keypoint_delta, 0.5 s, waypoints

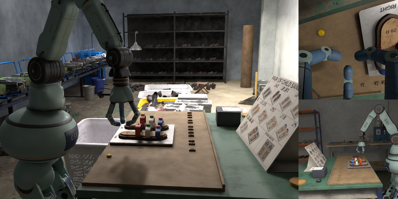R -102 328 1090, 2 100 -4, 78 0 63, 26, tips 0 -21 132, 18 11 133, -18 10 132. Base. Camera 1299, 0 21 98, 100 1 0

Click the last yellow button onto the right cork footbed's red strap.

R456521428490500507502499506t500500500i500500500m500500500 B500500500
